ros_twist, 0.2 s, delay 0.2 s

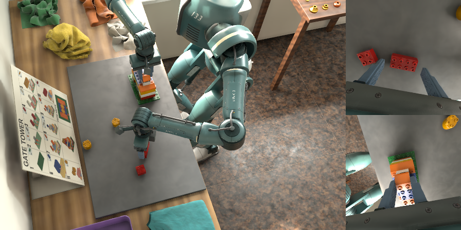R 325 73 143, 0 0 -100, 100 -3 0, 31. L 427 325 58, -1 0 -100, -53 -85 0, 81. Base. Camera 626 932 1373, -23 -45 -86, -92 38 5

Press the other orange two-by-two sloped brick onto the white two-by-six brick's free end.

right_twist: {linear: {x: 0.001, y: -0.001, z: -0.016}, angular: {x: 0.00, y: 0.00, z: 0.00}}
right_gripper: {position: 0.000}
left_twist: {linear: {x: 0.000, y: 0.000, z: 0.000}, angular: {x: 0.00, y: 0.00, z: 0.00}}
left_gripper: {position: 0.081}
cmd_vel: {linear: {x: 0.000, y: 0.000}, angular: {z: 0.00}}
